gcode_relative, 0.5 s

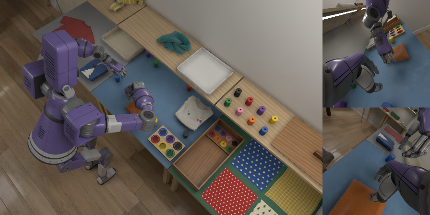R 447 -26 785, -1 -14 -99, 3 99 -14, 43, tips 15 17 124, 21 76 125, 4 76 125, -13 77 122. L 480 126 865, 8 -8 -99, -42 90 -11, 29, tips 15 -25 124, 21 -69 125, 4 -69 125, -13 -69 122. Base. Camera -50 -808 2353, 33 33 -88, 71 -70 1

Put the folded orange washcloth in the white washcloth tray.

T1 G91 G1 X-3.3 Y0.0 Z-29.3 A-1.4 B-0.2 C0.8 S43.6
T2 G91 G1 X0.0 Y0.0 Z0.0 A0.0 B0.0 C0.0 S29.5
